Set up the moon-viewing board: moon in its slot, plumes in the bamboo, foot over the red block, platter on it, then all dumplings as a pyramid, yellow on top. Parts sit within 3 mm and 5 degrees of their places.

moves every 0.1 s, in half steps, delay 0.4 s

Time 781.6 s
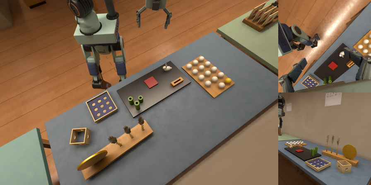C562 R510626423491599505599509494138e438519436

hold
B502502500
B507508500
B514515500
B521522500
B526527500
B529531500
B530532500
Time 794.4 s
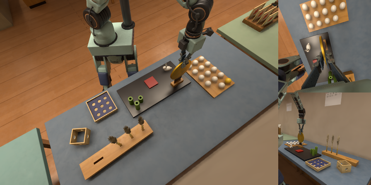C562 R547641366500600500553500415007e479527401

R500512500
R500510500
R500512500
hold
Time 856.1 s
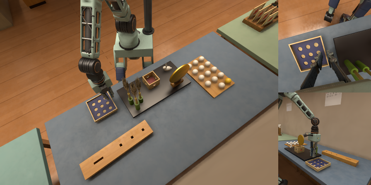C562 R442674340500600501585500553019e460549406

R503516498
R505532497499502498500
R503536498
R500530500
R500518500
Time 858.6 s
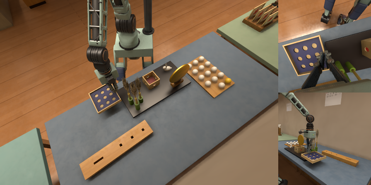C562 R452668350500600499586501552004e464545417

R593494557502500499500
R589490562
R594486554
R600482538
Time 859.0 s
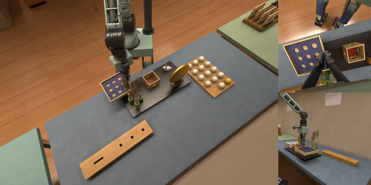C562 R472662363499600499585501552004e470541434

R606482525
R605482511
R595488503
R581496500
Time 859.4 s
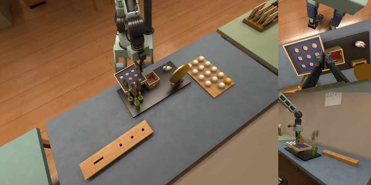C562 R492659375499600499585501552004e472541445

R558508498
R538516497
R519516497
R506512498
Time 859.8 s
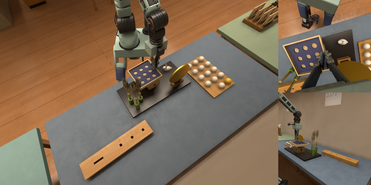C562 R514656378500600500585500552004e474541443

R500508500
R500504500
hold
R500500500
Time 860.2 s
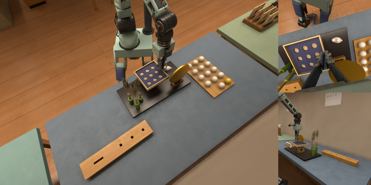C562 R521659378500600500585500552004e475541436

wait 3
R500500500499500503500
R500502500498500504500
R500502500498500504500
R501502502497500502500
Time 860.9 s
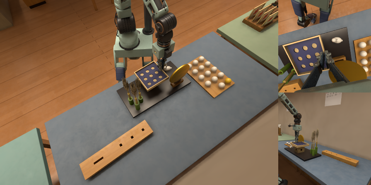C562 R521660378501600500585499552004e476541435

R501504502497500502500
R501504502498500504500
R500506500498500504500
R500510500
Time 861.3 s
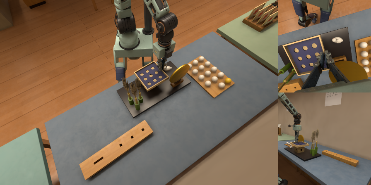C562 R521661378499600499585502552004e476541434

R500514500
R500516500
R500514500
R500508500
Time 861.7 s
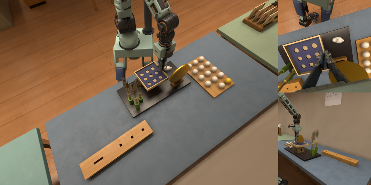C562 R521662378497600497585504552004e476541434

hold
hold
hold
hold
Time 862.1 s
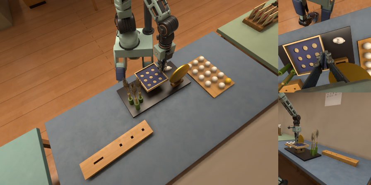C562 R521665378497600497585504552004e477541431

hold
hold
hold
hold
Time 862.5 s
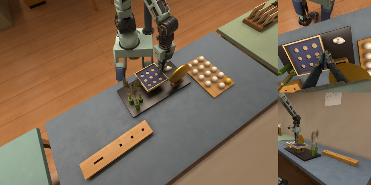C562 R521665378497600497585504552004e477541431

hold
hold
hold
hold
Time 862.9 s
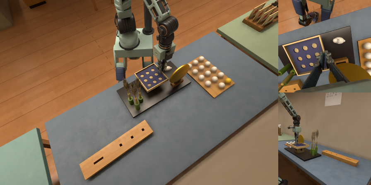C562 R521665378497600497585504552004e477541431

hold
hold
hold
hold
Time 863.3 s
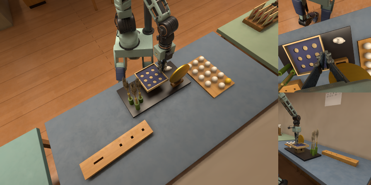C562 R521665378497600497585504552004e477541431

hold
hold
hold
hold
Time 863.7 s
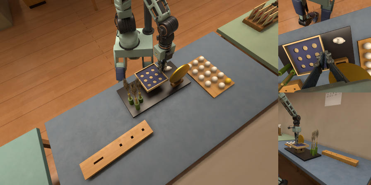C562 R521665378497600497585504552004e477541431

hold
hold
hold
hold
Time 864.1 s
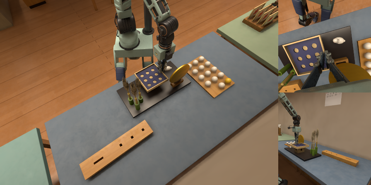C562 R521665378497600497585504552004e477541431

hold
hold
hold
hold
